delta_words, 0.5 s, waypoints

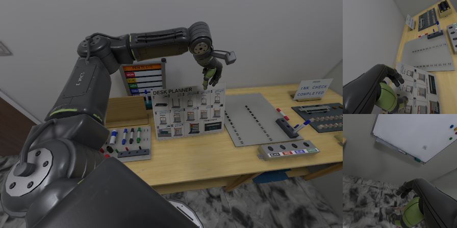R 787 242 -90, 0 100 -1, 93 -1 -36, 46, tips 15 16 124, 24 77 126, 7 77 126, -10 40 66, -22 39 60. L 166 314 458, -2 100 1, -75 -1 -66, 31, tips 15 -24 124, 24 -70 125, 6 -70 125, -10 -40 66, -21 -39 59. Base. Head 34 48. Camera 656, 0 74 67, 100 0 0

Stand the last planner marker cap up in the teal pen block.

R right 0 tipaway 0 open 1t499499500m500500500r500500499l500500500 L right 87 down 87 near 40 cw 9 open 1t500501500i500500500r500500500l500500500 B500500500
